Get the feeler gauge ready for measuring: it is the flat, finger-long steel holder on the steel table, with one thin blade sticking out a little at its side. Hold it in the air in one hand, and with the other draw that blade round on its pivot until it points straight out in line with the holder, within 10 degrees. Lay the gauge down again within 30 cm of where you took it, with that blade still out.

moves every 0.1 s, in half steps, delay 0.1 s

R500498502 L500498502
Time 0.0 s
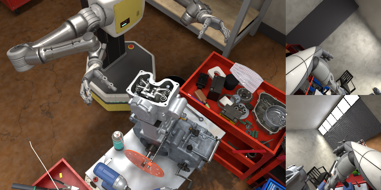C559 R460743400560514421425476439104t509490633i525612635m507613635r489613631e365750452 L584747483477503403404516523104t509510633i525388635m506387635r489387631e597813594

Lt501495501i500497499m500499500
Lt504473505i501484493m500490499r500496499
Lt511435500i503468481m499475495r498487496
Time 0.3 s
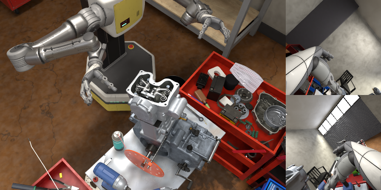C559 R460743400560514421425477439104t509490633i525612635m507613635r489613631e365750452 L584747482477503403404516523102t510502635i525382633m506385635r489386631e597813594

L500498504t517407479i503465474m499463487r495468484
Lt517415465i503475479m498461478r494468482
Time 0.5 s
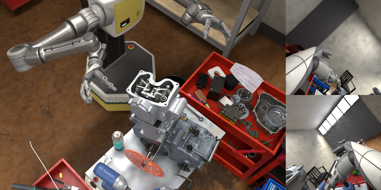C559 R460743400560514421425477439104t509490633i525612635m507613635r489613631e365750452 L584747483477503403404516523073t519449635i527359619m506362630r486371626e597812594

Lt511449469i501489488m499478485r494473479
Li501495494m499489490r497490492
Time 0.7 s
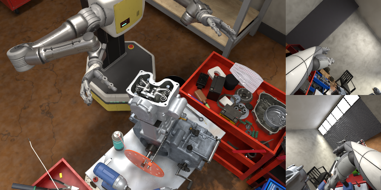C559 R460743400560514421425477439104t509490633i525612635m507613635r489613631e365750452 L584747483477503403404516523043t528403609i528349609m505340616r482350612e597812594

Lt502493493i499499499m500498498
Lt499504499i493522517m499526517r501514511
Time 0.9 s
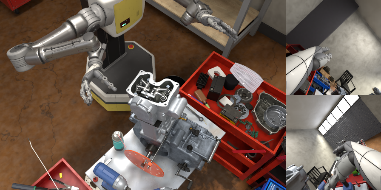C559 R460743400560514421425477439104t509490633i525612635m507613635r489613631e365750452 L584747483477503403404516523039t530398604i528349610m505338614r481346609e597812594

Lt497521497i490559529m499578518r503556522
Lt494542490i492588523m501606481r506597496
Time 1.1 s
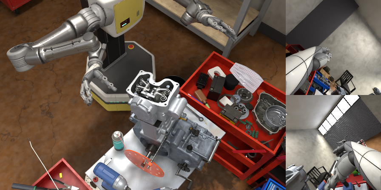C559 R460743400560514421425477439104t509490633i525612635m507613635r489613631e365750452 L584747483477503403404516523014t529403603i521373628m504372633r482367623e597812594

Lt494547485i497569508m503581449r507590454
Lm502535451r505550443
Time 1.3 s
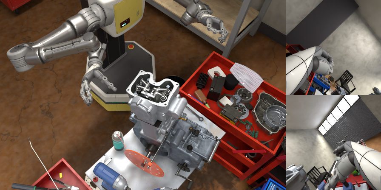C559 R460743400560514421425477439104t509490633i525612635m507613635r489613631e365750452 L584747483477503403404516523000t524438600i517426639m505447603r487445608e597812594

Lt499512489r502512465
Lt499506496i499504499
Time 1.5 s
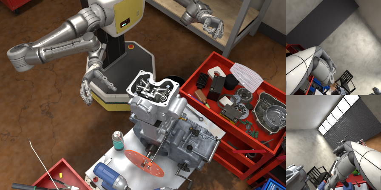C559 R460743400560514421425477439104t509490633i525612635m507613635r489613631e365750452 L584747483477503403404516523000t523449589i518441636m506453582r489457575e597813594

Li499501500r500500497
Ri499500500m500498500 Li500501500
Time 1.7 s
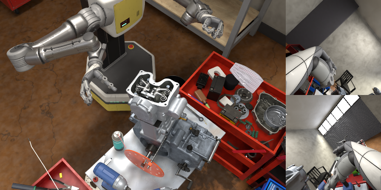C559 R460743400560514421425477439104t509490633i525612635m507613635r489613631e365750452 L584747483477503403404516523000t523451587i518442636m506453581r489457573e597813594

Ri497500500m499479498r500489501
Ri494500500m498453484r499455493 Li500501500
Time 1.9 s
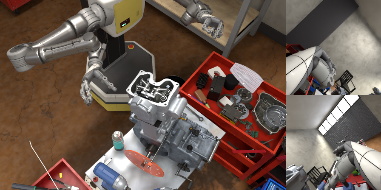C559 R460743400560514421425477439103t509490633i524612635m506607635r489611632e365750452 L584747483477503403404516523000t523452587i518442636m506453581r489457572e597812594

Ri493500499m500442458r499437468 Li500505499
Rm501459454r500447443
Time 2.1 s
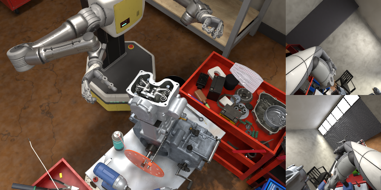C559 R460743400560514421425477439082t509490633i519612635m505564617r488567622e365750452 L584747483477503403404516523000t523452587i518443636m506453581r489457572e597812594

Rm502483467r500476450 Li501505499
Rr501495477
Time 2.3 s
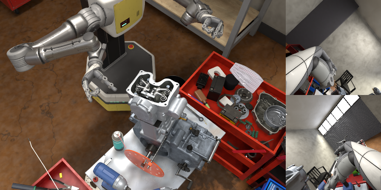C559 R460743400560514421425477439074t509490633i517612634m506548588r488543580e365750452 L584747483477503403404516523000t523452587i518447635m506453581r489457572e597812594

Rm500499493r502499493
Rm500500495r501500497
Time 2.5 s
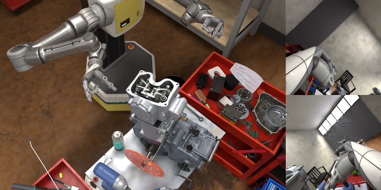C559 R460743400560514421425477439074t509490633i517612634m507547584r489543575e365750452 L584747483477503403404516523000t523452587i519449634m506453581r489457572e597812594

hold
hold
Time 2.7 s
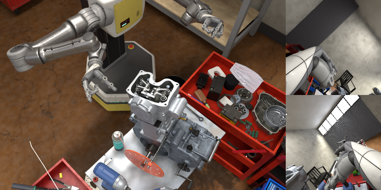C559 R460743400560514421425477439074t509490633i517612634m507547580r489543572e365750452 L584747483477503403404516523000t523452587i519450634m506453581r489457572e597812594

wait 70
R492504496514496494500t501505501i500491502 L490502500500502500500
R484514486528492490500t501508501i499488502 L480504496
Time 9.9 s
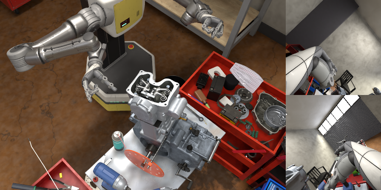C559 R460743400560514421425477438074t509490633i517612634m507547580r489543572e364752453 L584747483477503403404516523000t523452587i519450634m506453581r489457572e596813594

R474522474536490488500t502511500i500486501 L468506492502504500500
R472528468536490488500t502510500i500489499 L460508488504506500500
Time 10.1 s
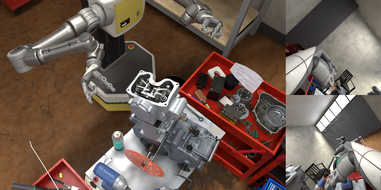C559 R458746398563521426426489434062t510496634i516602636m507547580r489543572e362759455 L582748482476504403404516525000t523452587i519450634m506453581r489457572e596814592

R470534466536492488500t502510499i500490495 L458510488504506498500
R466538464536492490500t502509496i500491492 L458510488504506498500e496502480
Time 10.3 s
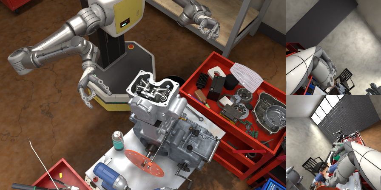C559 R456750394567528431428501430052t511503634i517594635m507547580r489543572e360765457 L577749480473505404405516527000t523452587i519450634m506453581r489457572e595814589

R464538462538494492500t503510493i500491490 L458510488504508500500e496500480
R466538462538496492500t502510490i500491492 L456510488502508500500e494502478
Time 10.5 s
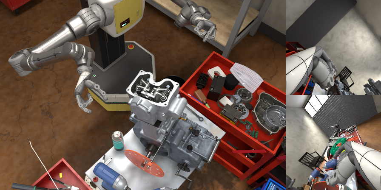C559 R452754390570535438430513430041t512510632i517588629m507547580r489543572e359769459 L573751479472507404406516529000t523452587i519450634m506453581r489457572e594814587

R468536464538496494500t502510492i500490496 L456512488502506500500
R472532466538496494500t502510495i501490499 L458510488504506500500
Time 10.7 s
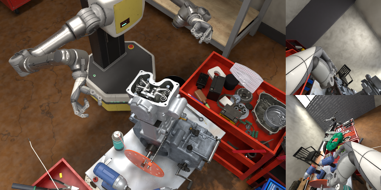C559 R449759386572541444432525431032t514517625i517582624m507547580r489543572e358770459 L568752477469507405406516532000t523452587i519450634m506453581r489457572e593815584

R476526472538498496500t501508498i501490500 L456510488504508498500
R482518478538502496500i501495500 L458510488504508498500
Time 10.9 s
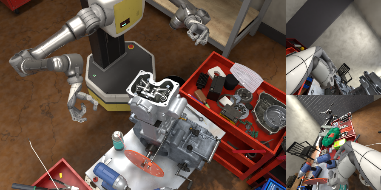C559 R446763383573547451433536435023t515522622i517575624m507547580r489543572e359769459 L563753475467509406407515534000t523452587i519450634m506453581r489457572e592815581

R490508490542514486500t501504500i501496500 L458510488504506500500
R496500498548528476500t501504500i500498500 L458510488504506500500e490500474
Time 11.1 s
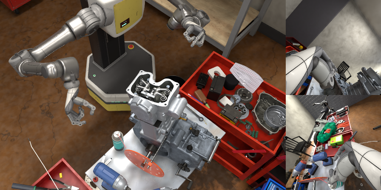C559 R444765381574552458433547442018t516525622i518572624m507547580r489543572e360766457 L558755474465511407408515537000t523452587i519450634m506453581r489457572e591816578

R500498502556540468500 L456510488504508498500e492498476
R500496502564546464500t501504500 L458510488504508498500e490500476
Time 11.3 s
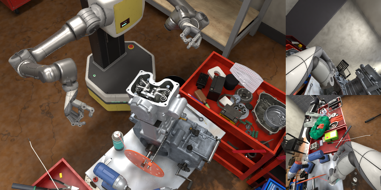C559 R444765381574553459433563460015t516528622i518570624m507547580r489543572e363761454 L554756472463512408409515539000t523452587i519450634m506453581r489457572e590816575

R500496502568548462500t500501500i500497499r500500499 L458510486502508500500e488502474
R500496502568550462500t500505499i501493498m500500498r500501497 L456510486502506500500
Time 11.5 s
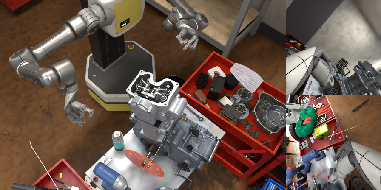C559 R444765381574553458439578490013t516530622i518570624m507547580r489543572e365757451 L549757471460513409410515542000t523452587i519450634m506453581r489457572e588816573

R500498504568550462500t500502500i500500501m500500501r500501500e520464484 L456510488504506500500
R498498504568548460500i500502501m500500501r500500501 L456510488504508498500
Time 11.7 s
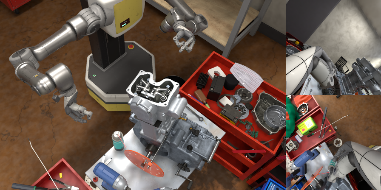C559 R444765381574553458451585521009t517532622i518566623m507547579r489544570e368753449 L544759469458514410411514544000t523452587i519450634m506453581r489457572e586816569

R498498502568548460500 L456510488504508498500
R500498502568548460500 L456512488504508500500
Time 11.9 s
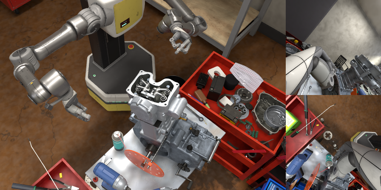C559 R444765381574553458470581550010t517532622i518569624m507547580r489544571e369752448 L540760467456516412412514546000t523452587i519450634m506453581r489457572e585817567

R500498502568550460500 L458510488504506500500e486500474
R500498504568550458500 L458510488502506500500e488496474
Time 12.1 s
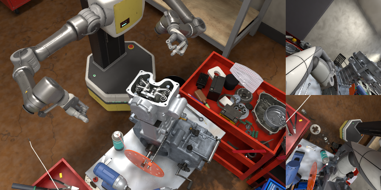C559 R444765381573553458492568573010t517532622i518570624m507547580r489543571e370754447 L535762466454517413414513549000t523452587i519450634m506453581r489457572e583817564

R500498504568550458500 L456508488502506500500e486498474
R500500504568548460500 L456510488504508498500e482500474
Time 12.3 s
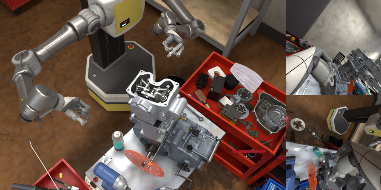C559 R444765381573553458516547587010t517532622i518570624m507547580r489543571e370759447 L530763464452518414415513550000t523452587i519450634m506453581r489457572e581817561

R500498504568548460500 L458510488504508498500e482500476
R500498504568550458500 L458510488504508500500e480500474
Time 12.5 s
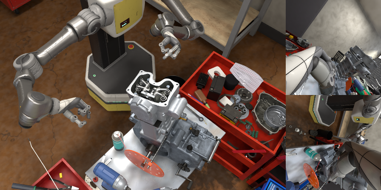C559 R444765381573554458536521591010t517532622i518570624m507547580r489543571e369765448 L525764462450520416416513553000t523452587i519450634m506453581r489457572e579817558

R500500504566550458500 L458510488504506500500e480500474
R500500504566550458500 L456510488504506500500e480498474
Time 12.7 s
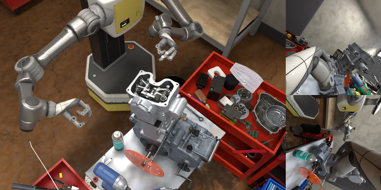C559 R444765380573554458554491584010t517532622i518570624m507547580r489543571e367773451 L521765461448521417418512555000t523452587i519450634m506453581r489457572e577817556

R500498504566550458500 L456510488502506500500e480498476
R500498504568550458500 L458510488502508498500e480500478
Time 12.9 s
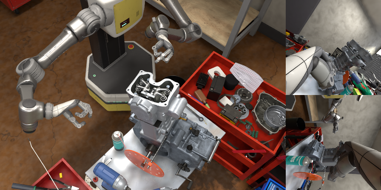C559 R444765380573554458565464567010t517532622i518570624m507547580r489543571e365781455 L516767459446522419419511557000t523452587i519450634m506453581r489457572e575817553

R500498504568550458500 L458510486504508498500e480500476
R500498504566550460500 L456510488504506500500e478498474
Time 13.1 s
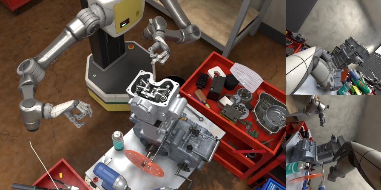C559 R444765380574554459568440542010t517532622i518570624m507547580r489543571e362787461 L512768458444523421420511560000t523452587i519450634m506453581r489457572e573817551

R500498506558546464500 L456510488504506500500
R498500506548538470500 L458510488504506498500
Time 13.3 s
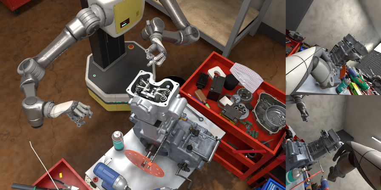C559 R444765380574554459563424513010t517532622i518570624m507547580r489543571e358791467 L507769456442524422422510561000t523452587i519450634m506453581r489457572e571817548

R498512500538532478500 L458510488502508498500
R496526494530528484500 L458510486502506500500
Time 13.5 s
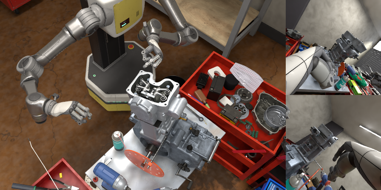C559 R444766380574554459556418492010t517532622i518570624m507547580r489543571e356792471 L502771454440526424423510563000t523452587i519450634m506453581r489457572e568817546

R492542490526526488500 L456510486504506500500e478494476
R490552486526524488500 L456510488504506500500e482490476
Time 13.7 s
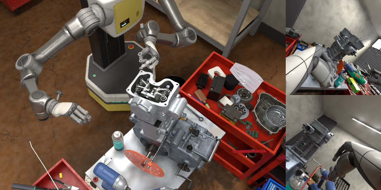C559 R443769379572555458550417477010t517532622i518570624m507547580r489543571e354793474 L498772453439526425425509565000t523452587i519450634m506453581r489457572e566817543

R488558484526524488500 L456510488504508500500
R488562482528524488500 L458510488504508498500
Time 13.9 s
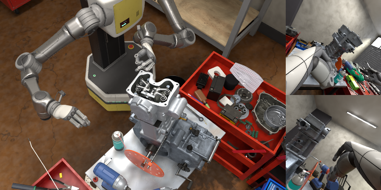C559 R442776377571556457544417465010t517532622i518570624m507547580r489543571e353794476 L493773451437527427426508567000t523452587i519450634m506453581r489457572e564816541

R488560484528526488500 L458508488502506498500
R490556484526526488500 L462508488502506500500
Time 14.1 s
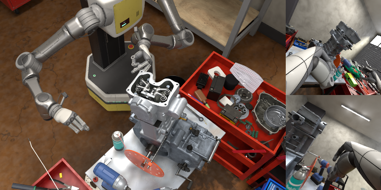C559 R441783375570557457537420452010t517532622i518570624m507547580r489543571e352795478 L488775450435529430428508569000t523452587i519450634m506453581r489457572e561816539

R492546488526526488500 L472506492
R494534490524524490500 L482504496502502500500
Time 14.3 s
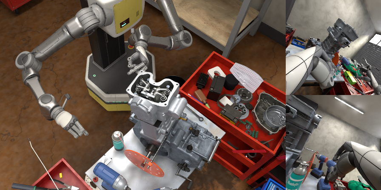C559 R440789373568559456528424441010t517532622i518570624m507547580r489543571e352794480 L484776448434529431430507571000t523452587i519450634m506453581r489457572e559816538

R496518496516516494500
hold
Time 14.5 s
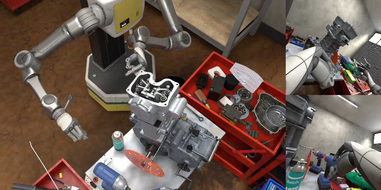C559 R439792372567560456520428433010t517532622i518570624m507547580r489543571e350792480 L482776448433530432430507571000t523452587i519450634m506453581r489457572e558816537

hold
hold
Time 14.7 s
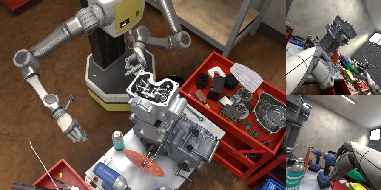C559 R439793372567560456519429432010t517532622i518570624m507547580r489543571e350792480 L483776448433530432430507571000t523452587i519450634m506453581r489457572e558816537

hold
R500496504
R502494506 L500496504e506494498
L500496506
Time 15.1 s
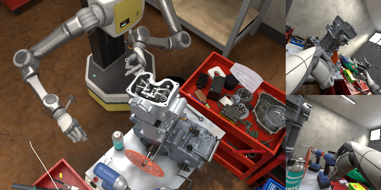C559 R439793372567560456519429432010t517532622i518570624m507547580r489543571e350791480 L483776448433530432430507571000t523452587i519450634m506453581r489457572e558815537

hold
R498496502
